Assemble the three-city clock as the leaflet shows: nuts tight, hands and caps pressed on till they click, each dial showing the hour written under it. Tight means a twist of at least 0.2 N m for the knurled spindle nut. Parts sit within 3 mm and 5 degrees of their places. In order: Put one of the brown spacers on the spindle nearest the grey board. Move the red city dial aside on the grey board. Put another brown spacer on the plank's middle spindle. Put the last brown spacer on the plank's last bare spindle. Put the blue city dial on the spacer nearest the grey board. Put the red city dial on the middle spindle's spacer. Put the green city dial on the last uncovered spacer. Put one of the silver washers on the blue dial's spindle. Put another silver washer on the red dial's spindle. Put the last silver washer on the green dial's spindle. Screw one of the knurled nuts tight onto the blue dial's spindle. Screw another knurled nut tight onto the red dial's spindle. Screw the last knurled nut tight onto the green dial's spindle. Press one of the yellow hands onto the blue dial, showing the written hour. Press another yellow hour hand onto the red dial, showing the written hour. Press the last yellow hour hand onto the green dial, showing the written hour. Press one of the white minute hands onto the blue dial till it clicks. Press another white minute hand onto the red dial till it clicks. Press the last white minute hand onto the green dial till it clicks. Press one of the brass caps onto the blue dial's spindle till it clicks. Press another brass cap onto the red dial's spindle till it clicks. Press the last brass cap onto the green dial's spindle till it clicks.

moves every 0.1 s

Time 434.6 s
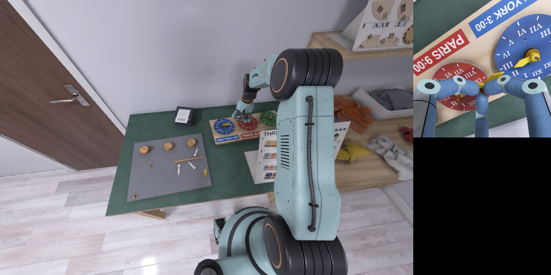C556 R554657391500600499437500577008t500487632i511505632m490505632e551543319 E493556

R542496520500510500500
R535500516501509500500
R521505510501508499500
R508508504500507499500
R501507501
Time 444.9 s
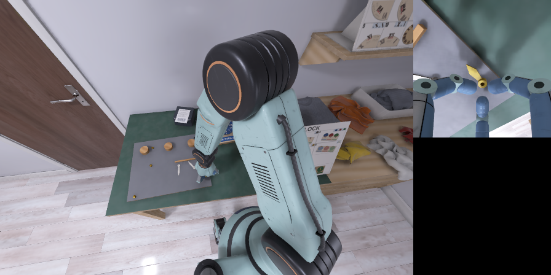C556 R498678311500600500546500411018t500483632i515509632m485509632e514530296 E493556

R500511500
R500505500
hold
hold
Rt500504500i496498500m504497500
hold
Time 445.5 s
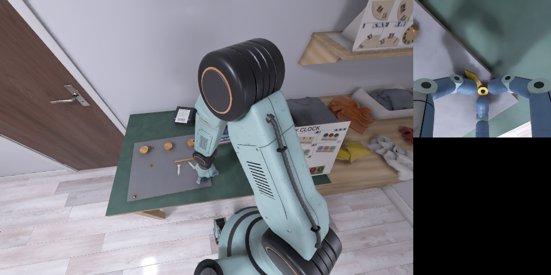C556 R497681311500600500545500411016t500484632i514508632m486508632e512533298 E493556

Rt500504500i496498500
Rt500504500i496498500m504498500
Ri496498500m504498500
Rt500500499i499499499m501499499
Rt500501498i497498497m503498497
hold
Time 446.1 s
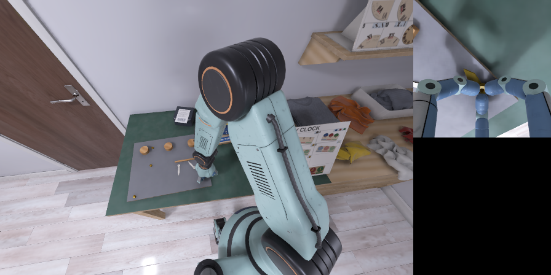C556 R497681311500600500545500411008t500488632i511506632m490506632e512533298 E493556

R500501500
hold
hold
R500495500
R502489501
R509484507500505500500
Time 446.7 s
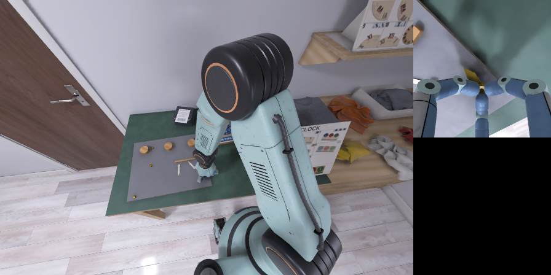C556 R498677312500600500544500410008t500487632i511506632m490506632e514531297 E493556

R517481515500510500500
R528484524499514500500
R536489532499517500500
R539491535500519500500
R540493535500521499500
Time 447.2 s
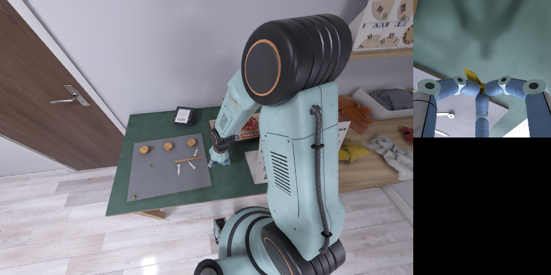C556 R516670327499600499514499401008t500487632i511506632m490506632e528526299 E493556

R539494534500523499500
R539493534501524499500
R540493535501525499500
R541494535500527499500
R540494534500528499500
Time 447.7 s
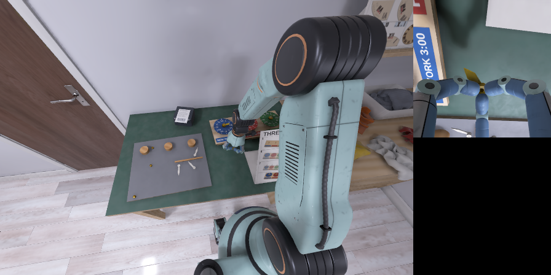C556 R538667346499600499467499406008t500487632i511506632m490506632e542527304 E493556

R540493535500529499500
R539493535500529499500
R540494535500529499500
R540494535500529499500
R540494535501529499500
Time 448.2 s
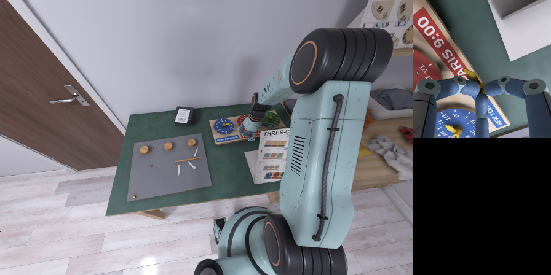C556 R560663365499600499422499438008t500487632i511506632m490506632e554532310 E493556

R540493534501529499500
R540493534500529500500
R539494535500528500500i498497498m502498499
R540494535500528499500
R540493535501526499500
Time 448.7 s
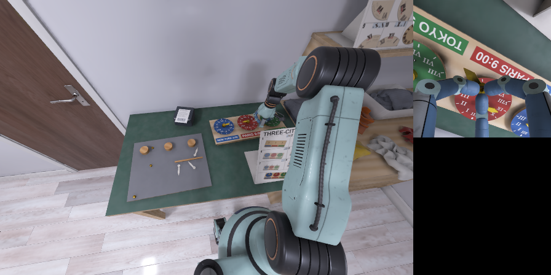C556 R582659384499600499401499488008t500487632i511506632m490505632e565542317 E493556

R540493535501525500500
R540494534500524500500
R538495533500522499500
R535497531501521499500
R529500526501519500500
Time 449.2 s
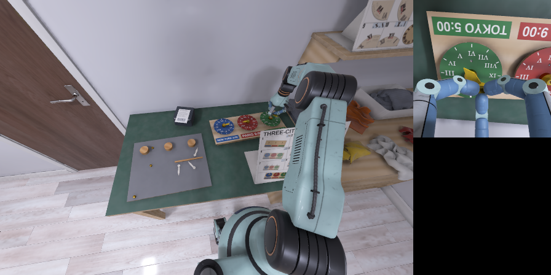C556 R603656402499600499405500531008t500487632i511505632m490505632e576559325 E493556

R517505515501517500500
R506509506501514499500
R501505502501508499500
R500502500
hold
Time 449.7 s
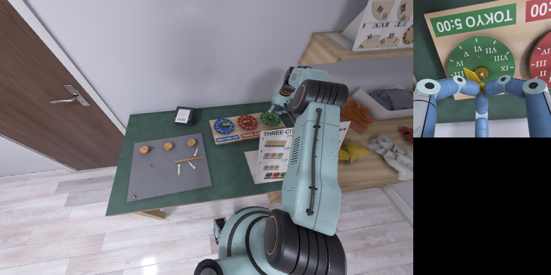C556 R606659405500600500411500546008t500487632i511505632m490505632e578567327 E493556

hold
hold
R500502501500499500500
R500504501500498500500
R500506501500498500500
R500505501500498500500i498499499
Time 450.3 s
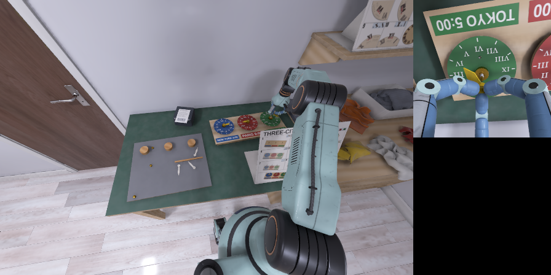C556 R606660405500600500410500544008t500487632i511505632m490505632e579568327 E493556

R500505500
R500505500
R500505500
R500505500
R500505500
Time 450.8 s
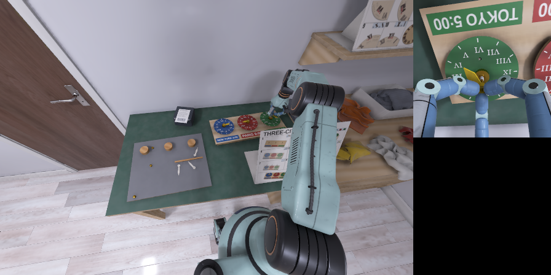C556 R606663405500600500410500543008t500487632i511505632m490505632e579569328 E493556

R500505500
R500505500
R500506500
R500505500
R500505500
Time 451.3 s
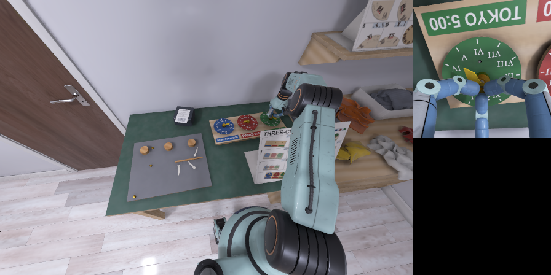C556 R606666405500600500410500543008t500487632i511505632m490505632e579571328 E493556

R500505500
R500505500
R500505500
R500505500
hold
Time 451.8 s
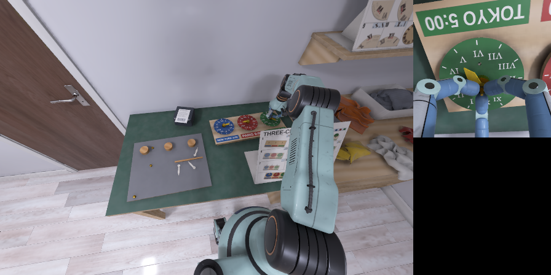C556 R606669405500600500410500543008t500487632i511505632m490505632e579573329 E493556

R500501500
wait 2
R500503500
R500505500
R500507500
R500509500
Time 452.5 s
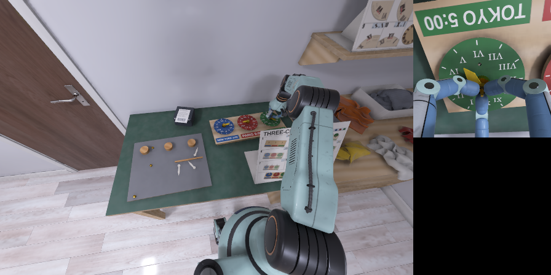C556 R606669405500600501410500543008t500487631i511505631m490505631e579573329 E493556

R500509500
R500509500
R500509500
R500510500
hold
R500510500
hold
R500511500
hold
hold
R500510500
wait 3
R500503501
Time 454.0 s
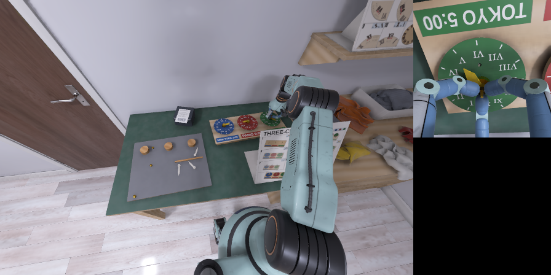C556 R606670406500600501410500543009t500487630i511506631m490506631e579573330 E493556

R500504500
R500502500i497499499m503499499
R500500500
R500500500
hold
R500500500
